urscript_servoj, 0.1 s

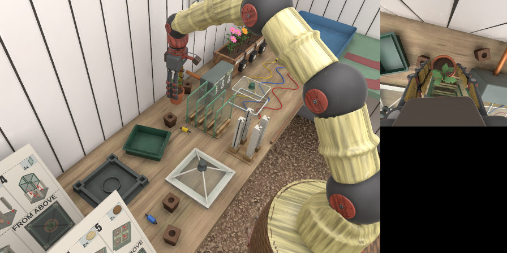R joints 34 40 18 65 0 55 -35, 661 -412 134, 1 -1 -100, 1 -100 1, 67. Torso joints 253. Camera 290 434 879, 23 -65 -72, -92 -38 5
servoj([0.5944, 0.6956, 0.3197, 1.1366, 0.0077, 0.9537, -0.6048])
rq_move(126)
set_torso([0.253])

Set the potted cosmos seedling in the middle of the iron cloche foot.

servoj([0.5355, 0.6265, 0.3401, 1.2016, 0.0061, 0.9406, -0.5456])
rq_move(132)
